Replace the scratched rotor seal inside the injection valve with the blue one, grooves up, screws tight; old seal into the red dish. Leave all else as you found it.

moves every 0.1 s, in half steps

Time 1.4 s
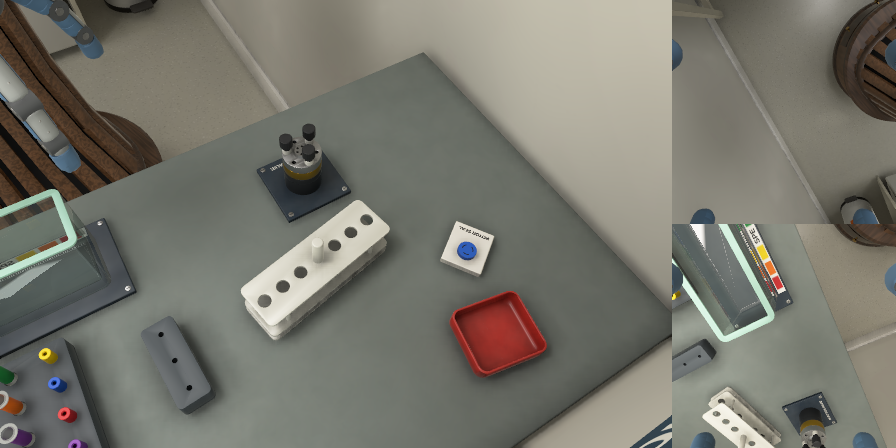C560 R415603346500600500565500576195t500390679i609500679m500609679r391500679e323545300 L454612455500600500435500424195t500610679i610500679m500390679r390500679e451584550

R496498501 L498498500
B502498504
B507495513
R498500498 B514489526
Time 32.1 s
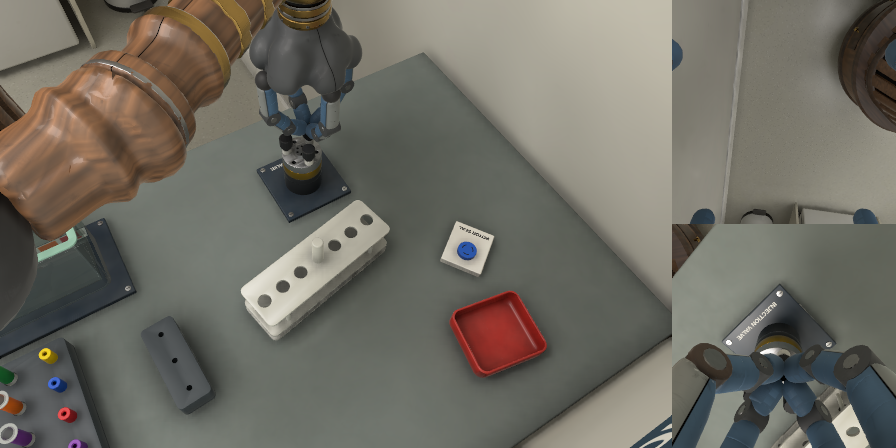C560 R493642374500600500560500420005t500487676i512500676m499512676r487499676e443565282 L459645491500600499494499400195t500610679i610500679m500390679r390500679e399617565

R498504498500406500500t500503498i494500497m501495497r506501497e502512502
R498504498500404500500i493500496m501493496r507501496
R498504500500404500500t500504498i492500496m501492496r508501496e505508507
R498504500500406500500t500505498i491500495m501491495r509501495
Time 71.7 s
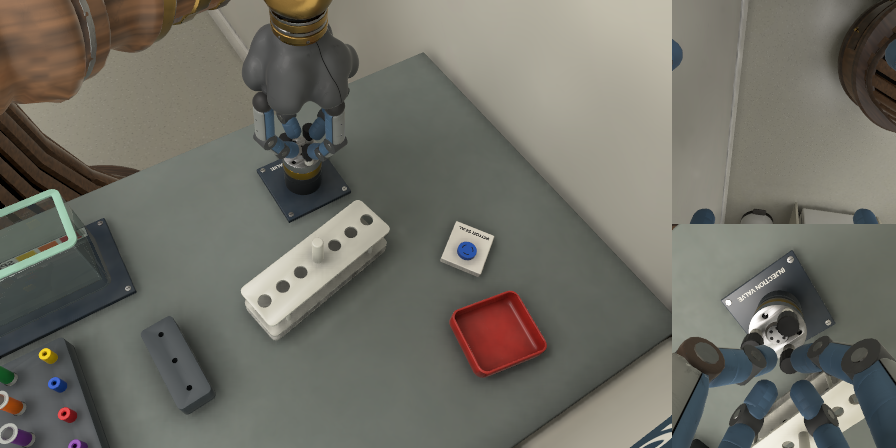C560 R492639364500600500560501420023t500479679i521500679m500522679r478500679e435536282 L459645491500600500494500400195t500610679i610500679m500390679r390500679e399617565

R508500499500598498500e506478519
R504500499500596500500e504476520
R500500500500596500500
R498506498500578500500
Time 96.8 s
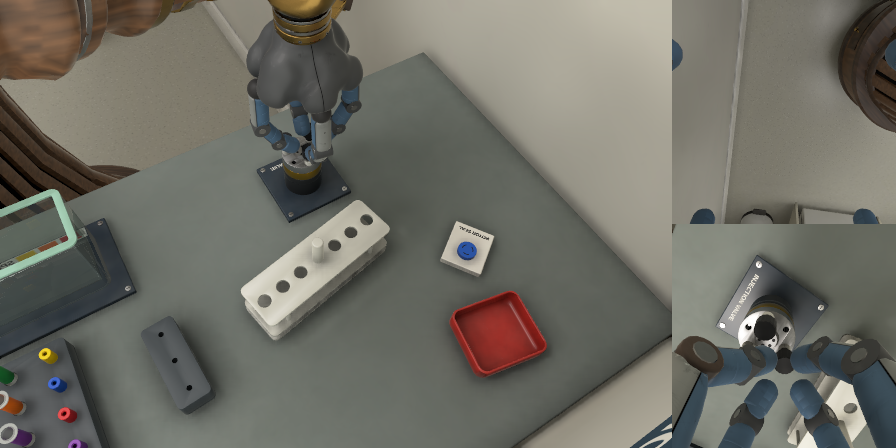C560 R493639364500600500524500403022t500479678i521500679m500521679r479500679e435532284 L459645491500600500494500400195t500610679i610500679m500390679r390500679e399617565

R500502500500598500500e502476520
R498506498500574500500
R498514498500534500500e508514499
R498516498502508500500e511528494
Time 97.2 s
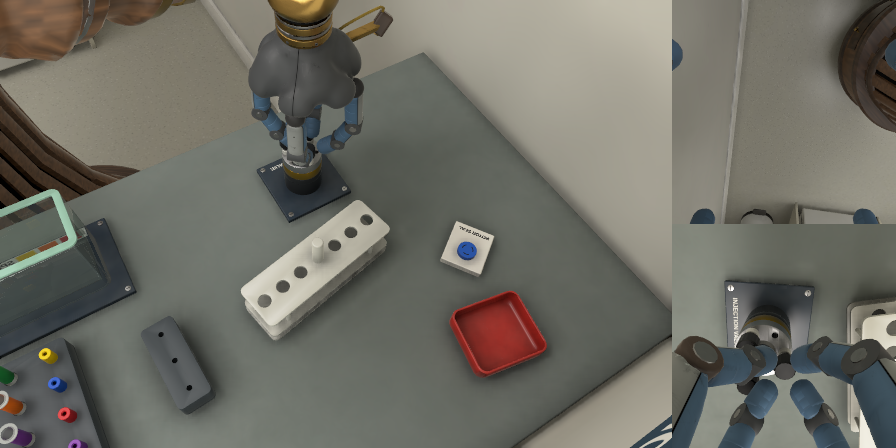C560 R493641365500600500481500402022t500479678i521500679m500521679r480500678e435530287 L459645491500600500494500400195t500610679i610500679m500390679r390500679e399617565

R497510496e505518495
Re504510499
Rt500498501
Rt500497502
Rt500502501i495500500m500495500r504500500
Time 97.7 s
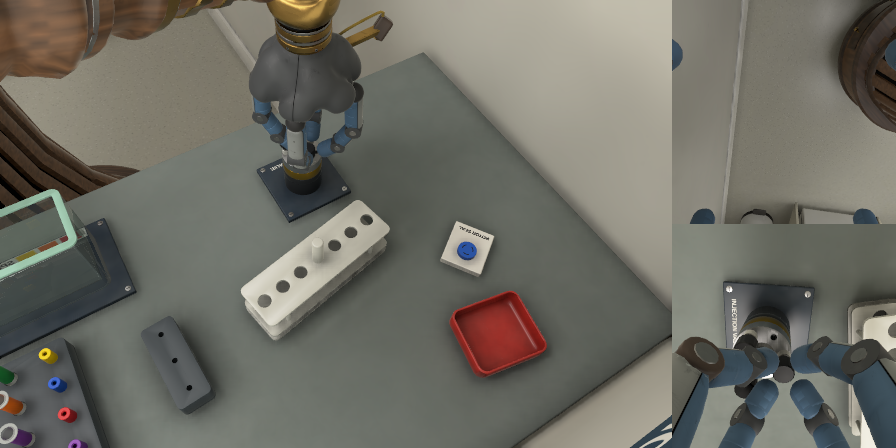C560 R493642364500600501481501402021t500481678i521500679m500521679r479500679e436531286 L459645491500600500494500400195t500610679i610500679m500390679r390500679e399617565

Re506518497
Rt500503501m500495500r505500500
Rt500502499i496500498m500496498r504500498e506514497
Rt500506496i490500494m500490494r509500494
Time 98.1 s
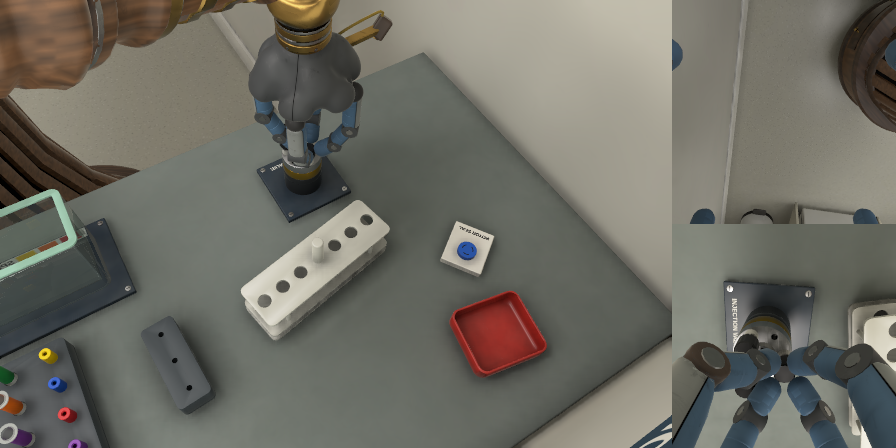C560 R493642364500600501481501402014t500483678i517500679m500517679r483500679e436533285 L459645491500600500494500400195t500610679i610500679m500390679r390500679e399617565

Rt500507496i488500493m500488493r511500493
R498498498500482500500m500489494e504526491
R498498498500450500500t500502499i494501497m500494497r505500498
R498500498500426500500i497500498m500496497r502500499
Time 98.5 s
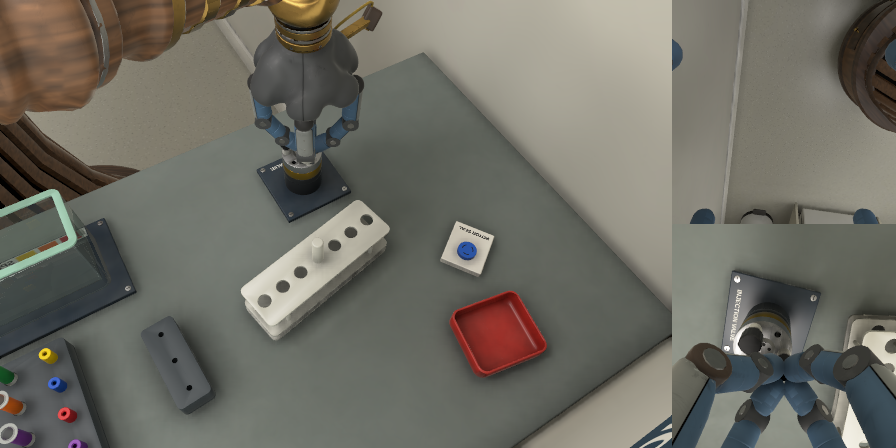C560 R493641364500600500506500400006t500487676i512500676m500513676r488499676e436537283 L459645491500600499494499400195t500610679i610500679m500390679r390500679e399617565

R498504500500414500500i498500499r502500500e506532491
R498504500500410500500t500501499i497500498m500497498r503501498
R498504498500406500500t500502499i496500498m500495498r504501498e507530495
R498504498500404500500t500503498i495499497m500494497r505501497
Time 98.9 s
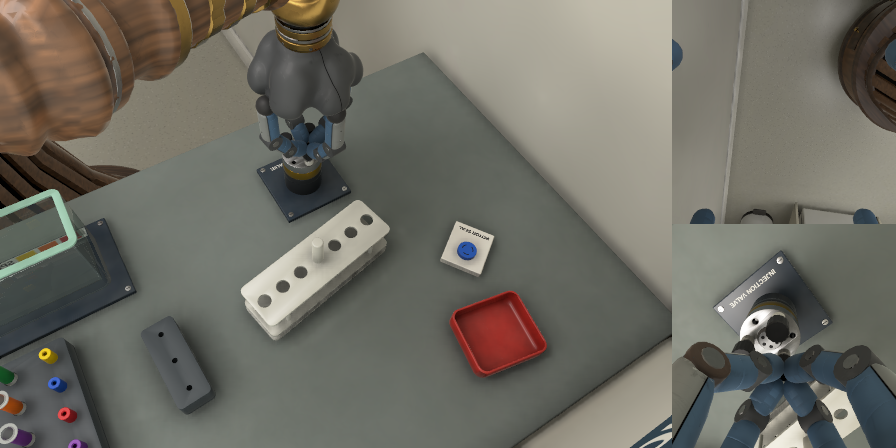C560 R493641364500600500568500427006t500486676i512500676m500512676r487499676e437543281 L459645491500600500494500400195t500610679i610500679m500390679r390500679e399617565

R498504498500404500500t500503498i494500496m500493496r506501496e505526495
R498504498500406500500t500504498i492500496m500492496r508501496
R498504498500406500500t500504498i491500495m500492495r509501495e506526497
R498504498500404500500t500505498i490500495m500491495r510501495
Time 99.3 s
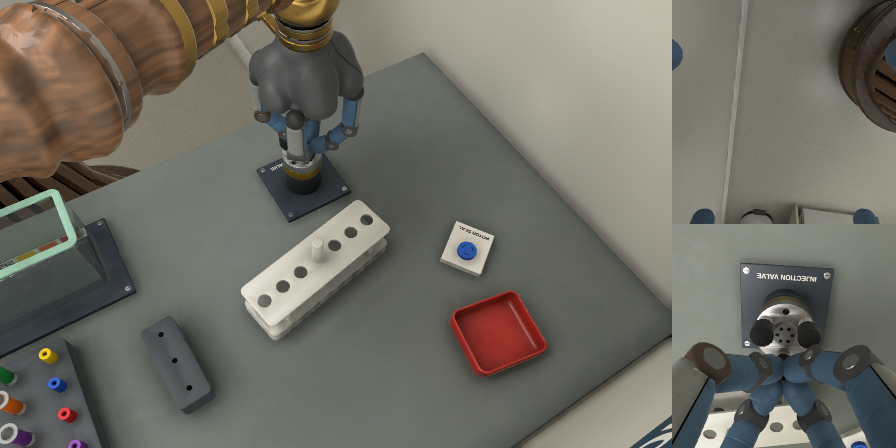C560 R493641364500600500599500489004t500487676i512500676m500512675r487499675e437547279 L459645491500600499494499400195t500610679i610500679m500390679r390500679e399617565

R498504498500404500500t500505497i489500494m500490494r511501494e506524497
R498504498500406500500
R498504498500406500500e506522501
R498504498500404500500t500505497
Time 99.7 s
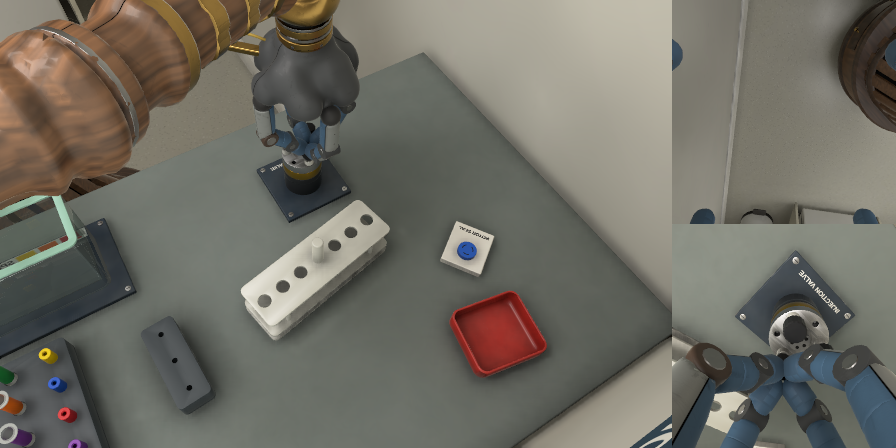C560 R493641364500600500582500557004t500488675i512499676m500512675r488499676e437552278 L459645491500600500494500400195t500610679i610500679m500390679r390500679e399617565

R498504498500404500500e507520503
R498504498500406500500
R498504498500406500500e507520503
R498504498500404500500
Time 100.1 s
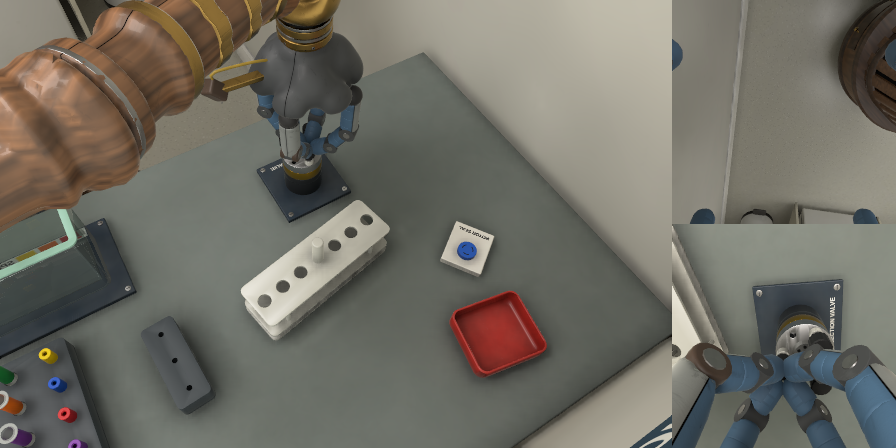C560 R493641365499600500524500597004t500488675i512499676m500512675r488499676e438555277 L459645491500600500494500400195t500610679i610500679m500390679r390500679e399617565

R498504498500404500500e504516501
R498504498500404500500m500490494
R498504498500404498500e505514503
R500504498500406498500
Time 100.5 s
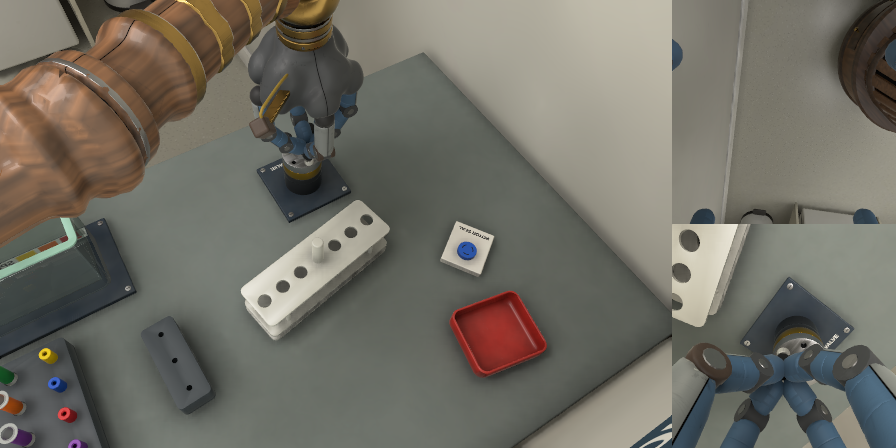C560 R493641365500600500454500589004t500488675i512500676m500512675r488499676e438558277 L459645491500600500494500400195t500610679i610500679m500390679r390500679e399617565

R500504498500406500500e504516501
R500504498500404500500
R500506498500404498500e502514500
R500506498500406498500i489500493
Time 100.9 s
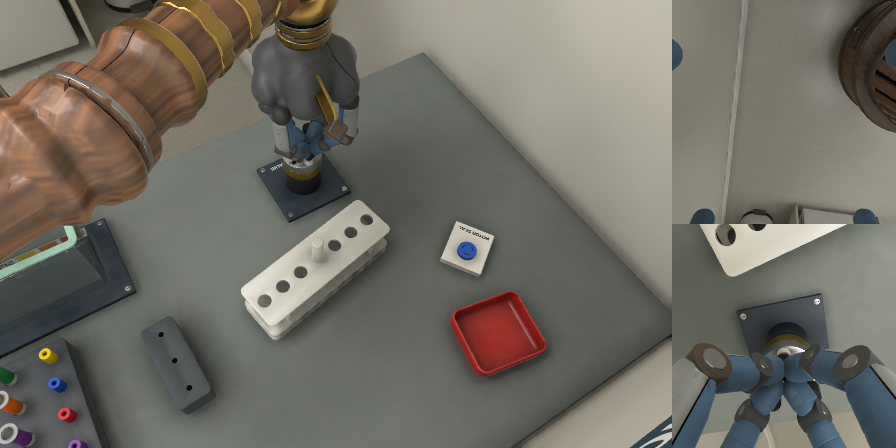C560 R493641364500600500407500537004t500488675i512500676m500512675r488499676e438561276 L459645491500600500494500400195t500610679i610500679m500390679r390500679e399617565

R500506498500406500500e502514500
R500506498500404500500
R500506498500404500500e502514500
R500506498500406500500
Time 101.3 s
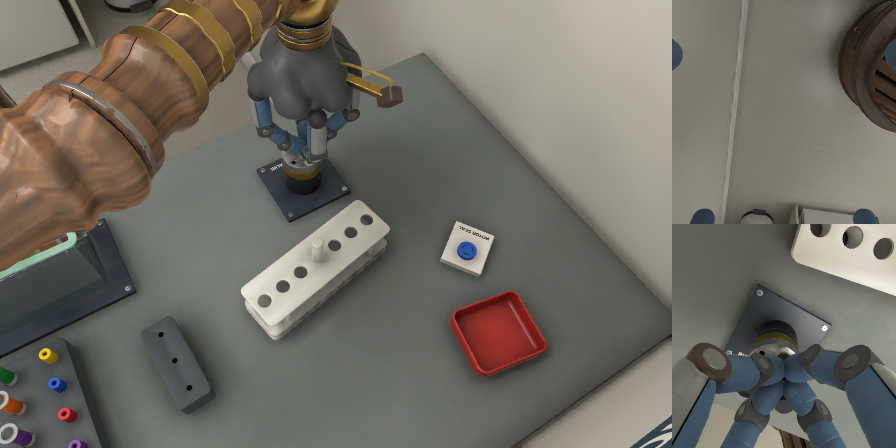C560 R493641364500600500406500466004t500488675i512500676m500512675r488499676e438563276 L459645491500600500494500400195t500610679i610500679m500390679r390500679e399617565

R500506498500406500500e502510502
R500506498502404500500
R500506500502430498500
R500506500500468498500
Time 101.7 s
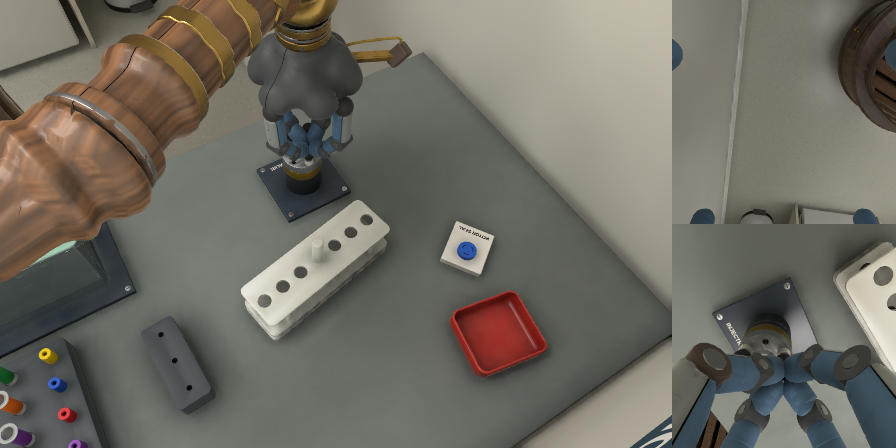C560 R493641364500600500439500421004t500488675i512500676m500512675r488499676e438565276 L459645491500600500494500400195t500610679i610500679m500390679r390500679e399617565

hold
hold
R500496500m500490494e500494500
R500488500502506500500t500501499i494500497m500495497r505501497e500488502
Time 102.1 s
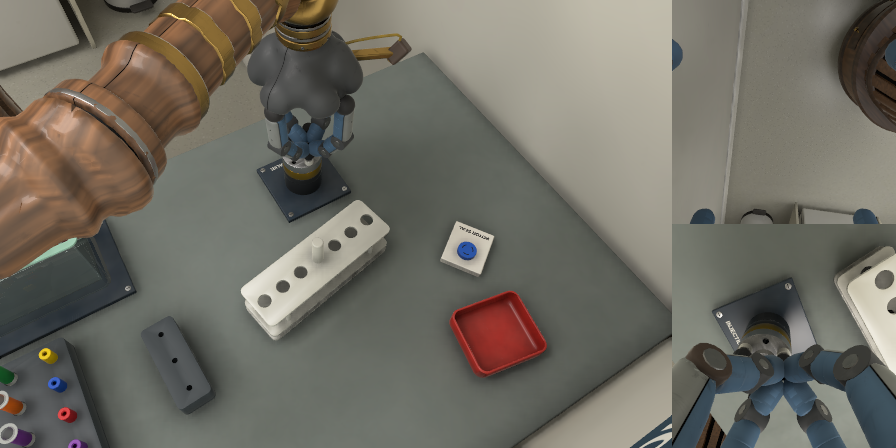C560 R493641364500600500440500420004t500488675i512500675m500512676r487499676e438564276 L459645491500600500494500400195t500610679i610500679m500390679r390500679e399617565

R498486500502540500500t500494502i503500501m500504501r497501501e500490502
R498484500500576498500t500491504i509500503m500509503r492500503e500486502
R494490499500592500500t500492503i510500503r491500503e501484504
R491496497500592500500
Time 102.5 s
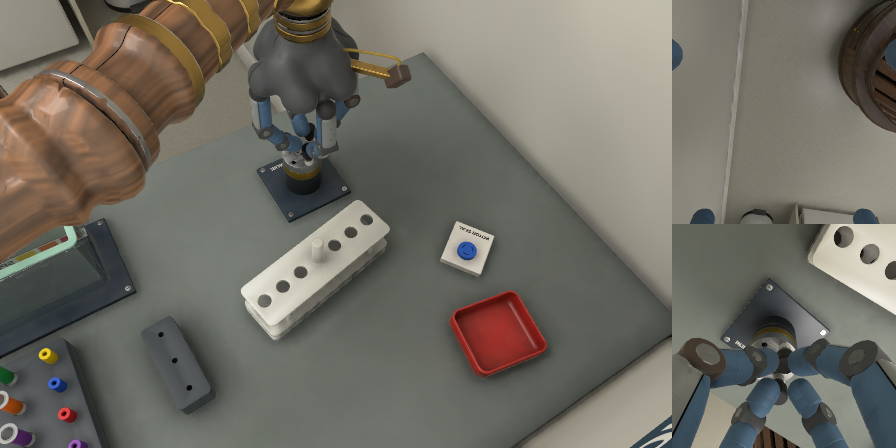C560 R492638365500600500407500464020t500480679i520500678m500519678r481500678e438561276 L459645491500600499494499400195t500610679i610500679m500390679r390500679e399617565

R489500496500592500500i503500501r497500501
R489500496500592500500e498490498
R489500496500592500500e498486500
R491498497500592500500e501486504
